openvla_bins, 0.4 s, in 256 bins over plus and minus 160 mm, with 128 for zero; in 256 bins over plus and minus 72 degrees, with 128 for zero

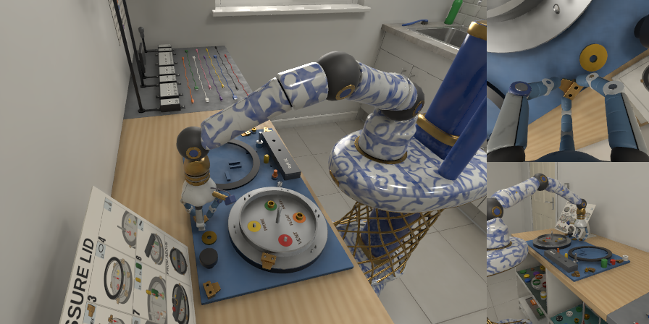R -114 153 754, -2 77 64, -83 34 -44, 32, tips 0 -21 145, 22 10 146, -23 11 145. Base. Camera 639, 3 -76 -64

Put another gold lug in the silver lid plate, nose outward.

158 102 123 129 120 121 30 128 128 128 128 128 128 128 128 128 128 128 128
